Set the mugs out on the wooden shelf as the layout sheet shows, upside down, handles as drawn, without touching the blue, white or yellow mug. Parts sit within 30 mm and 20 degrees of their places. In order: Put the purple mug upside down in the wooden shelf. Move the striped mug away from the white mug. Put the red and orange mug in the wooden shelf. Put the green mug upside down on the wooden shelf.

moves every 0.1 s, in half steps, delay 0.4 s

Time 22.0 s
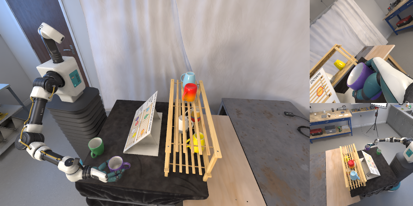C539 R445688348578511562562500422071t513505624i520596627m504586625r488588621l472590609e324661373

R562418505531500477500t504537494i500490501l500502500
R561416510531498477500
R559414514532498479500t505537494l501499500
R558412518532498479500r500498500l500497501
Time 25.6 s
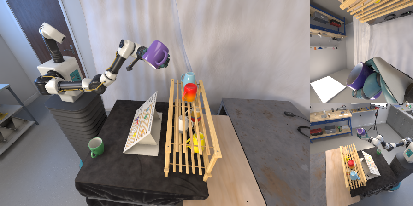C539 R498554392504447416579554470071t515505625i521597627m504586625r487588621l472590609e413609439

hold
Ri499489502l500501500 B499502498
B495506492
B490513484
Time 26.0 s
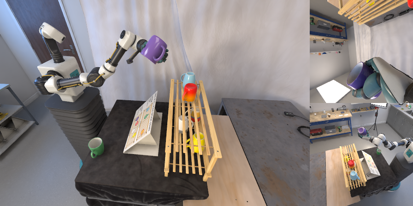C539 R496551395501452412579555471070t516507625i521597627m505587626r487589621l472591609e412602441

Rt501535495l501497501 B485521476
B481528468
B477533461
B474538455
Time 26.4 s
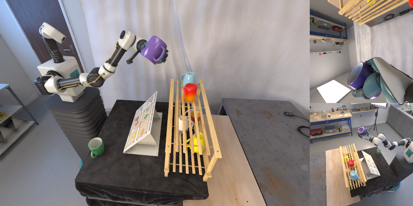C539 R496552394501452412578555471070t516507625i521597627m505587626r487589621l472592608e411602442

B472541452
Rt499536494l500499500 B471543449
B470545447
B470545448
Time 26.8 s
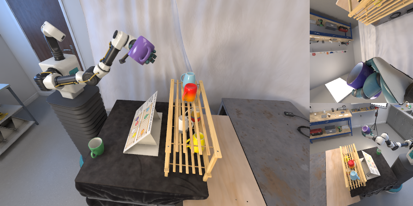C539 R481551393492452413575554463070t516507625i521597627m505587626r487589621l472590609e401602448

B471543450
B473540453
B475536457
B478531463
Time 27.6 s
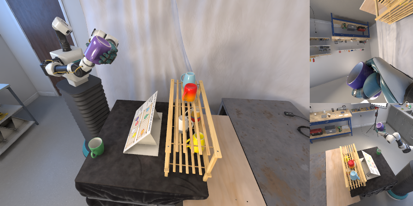C539 R435551398467452419561554443070t516507625i521597627m505587626r487588622l472590609e375602473

B497504495
B493509489
B488517481
B483523473
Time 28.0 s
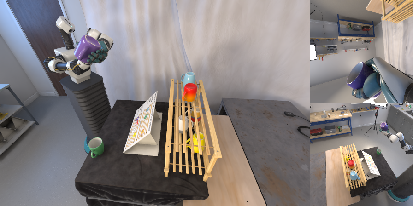C539 R425551401461452422557554438070t516507625i521597627m505587626r487588622l472590609e370602480

B479529466
B476535461
B473539456
Rt496536494i501491502 B471542452
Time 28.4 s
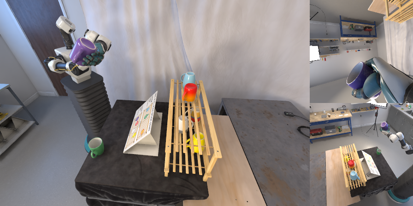C539 R420552399458452423555555437070t516507625i521597627m505587626r488588622l472590609e368602483

B471543450
B470544449
B470544450
B471543452
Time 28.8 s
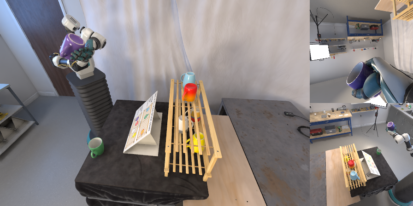C539 R403551411450452428547554431070t516507625i521597627m505587626r488588622l472590609e362602497

B474539456
B477534461
B480529467
B483523473
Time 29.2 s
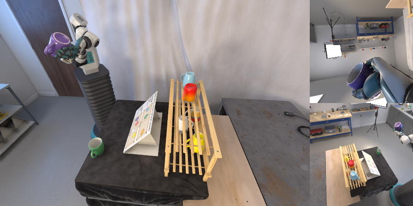C539 R383551422440452437536555424070t516507625i522597627m505587626r488589622l472590609e355602515

B488516481
B493509489
B498504496
B503505500
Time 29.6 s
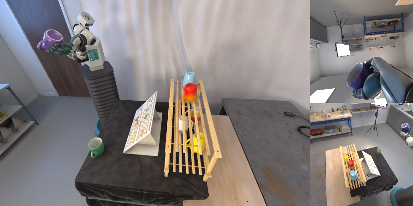C539 R370551435432452444526554420070t515507625i522597627m505587626r488589622l472590609e352602529

B507511500
B510519499
B513526499
R516492514498500500500 B516533499
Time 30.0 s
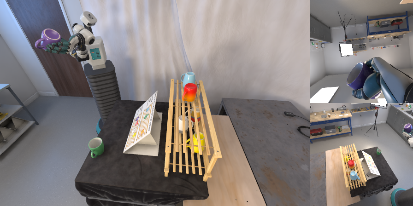C539 R365551440430452447523554419070t515507625i522597627m505587626r488589622l472590609e352602534

B519539498
B522544498
B525549498
B527553497
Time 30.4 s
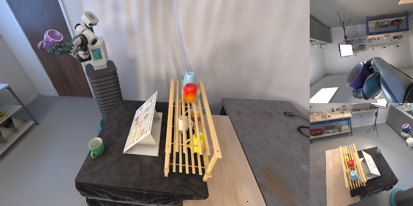C539 R372552438430452447523555420070t515507625i522597627m505587626r488589622l472591609e361601534

Rt498536494i499490502r500495500 B528556497
B530559497
B531562497
B531563497
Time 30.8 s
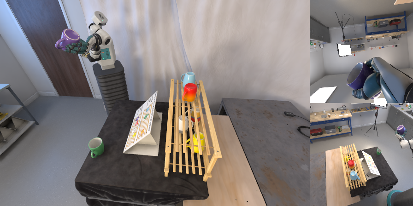C539 R393551437430452448523554419070t515507625i522597627m505587626r488589622l472591609e381602533

B532564497
B532563497
B531562497
B530560497
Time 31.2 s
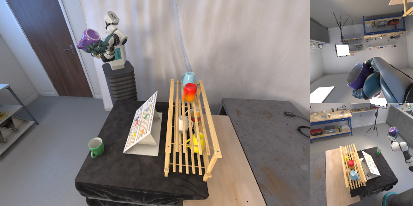C539 R420551435429452449522554419070t515507625i521597627m505587626r488589622l472591609e409602531

B529557497
B527554497
B525550497
B523545498
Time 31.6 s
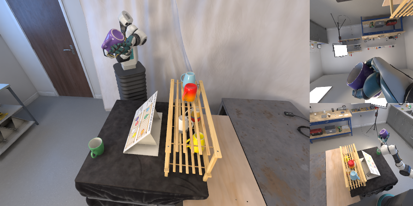C539 R449551432429452449521554419070t515507625i521597627m505587626r488589622l472591609e439602528

B520539498
B516534498
B513528499
B510520499
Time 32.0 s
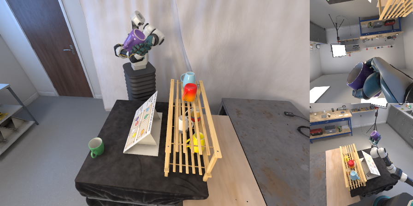C539 R472551430428452450520554419070t515507625i521597627m505587626r488589622l472591609e465603526

B507513499
B503506500
hold
hold
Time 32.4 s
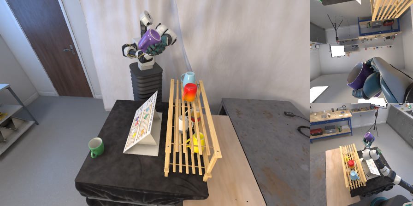C539 R490551429428452450520554418070t515507625i521597627m505587626r488589622l472591609e481603525

hold
hold
hold
hold
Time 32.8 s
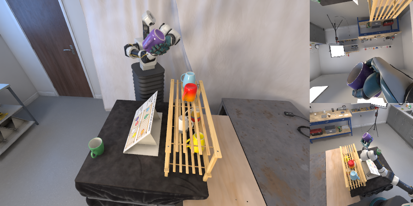C539 R495551428428452450520554418070t515507625i521597627m505587626r488589622l472591609e485603524

hold
hold
hold
hold
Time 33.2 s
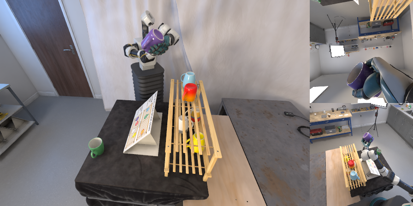C539 R494551428428452450520554418070t515507625i521597627m505587626r488589622l472591609e485602524

B500501500
B502505500
B506511499
B510518499
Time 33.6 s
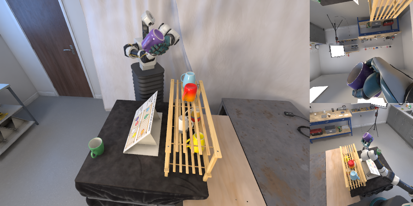C539 R494551428428452450520554418070t515507625i521597627m505587626r488589622l472591609e485602524

B514525499
B517532498
Rt499536494r500496501l499499501 B520538497
B523544497
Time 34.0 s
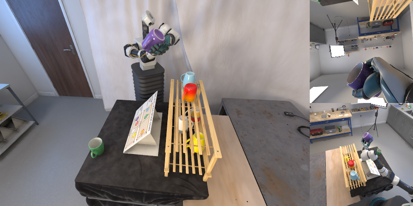C539 R495551428428452450520554418070t515507625i521597627m505587626r488589622l472591609e488602524

B525549497
B528553497
B530556496
B531559496
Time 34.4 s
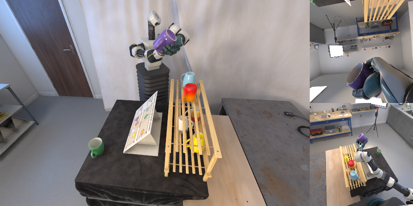C539 R510551426428452451519554418070t515507625i521597627m505587626r488589622l472591609e502602523

B532561496
B533563496
B533563496
Rt501536494m500487497r500496500l500499500 B533562496
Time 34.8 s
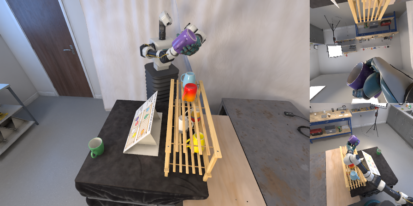C539 R533551423427452452519554418070t514507625i521597627m505587626r488589622l472591609e527602519

B532561496
B530558497
B529555497
B528552497
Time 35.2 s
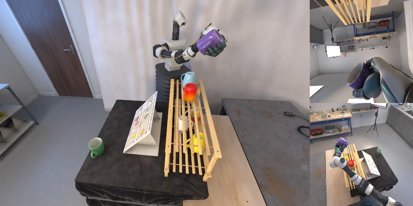C539 R562551419427452452518554418070t514507625i521597627m505587626r488589622l472591609e556602515

B525547497
B522542497
B519536497
B516530498
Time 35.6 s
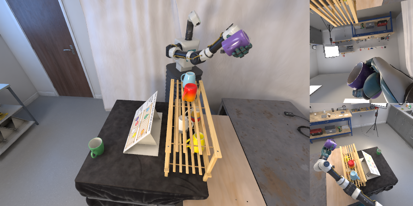C539 R589551415426452453517554418070t514507625i521598627m504587625r487589622l472591608e584603511

B512524499
B509517499
B505510499
hold
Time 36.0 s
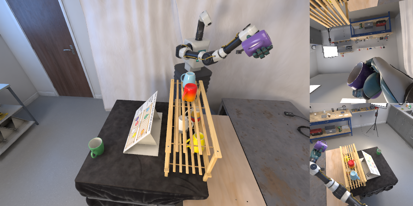C539 R609551411426451454516554417070t514507625i521598627m504587625r487589622l472591608e604603507

Rt502536494m501487498l499500500
hold
hold
hold
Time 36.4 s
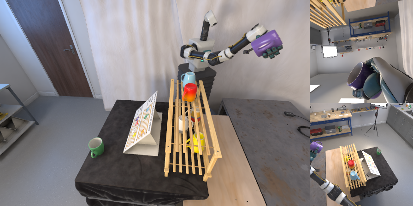C539 R618551410426451454515554417070t514507625i521598627m504587625r487589622l472591608e613603506

hold
hold
hold
hold
